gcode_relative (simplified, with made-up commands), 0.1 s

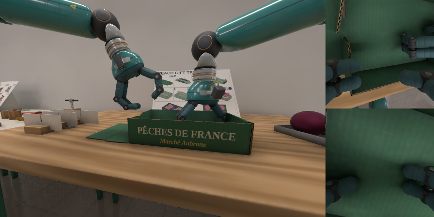R 496 -23 8, 0 1 -100, -34 94 1, 54, tips 0 -35 133, 12 36 136, -12 36 136. L 459 127 94, 3 -47 -88, 4 -88 47, 44, tips 0 31 129, 12 -30 131, -12 -29 131. Base. Camera 177 19 117, 97 21 -12, 21 -98 0

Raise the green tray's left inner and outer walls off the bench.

T1 G91 G1 X0.0 Y0.0 Z0.0 A0.0 B0.0 C0.0 S60.0
T2 G91 G1 X5.8 Y19.8 Z-5.8 A2.6 B0.1 C1.7 S43.9
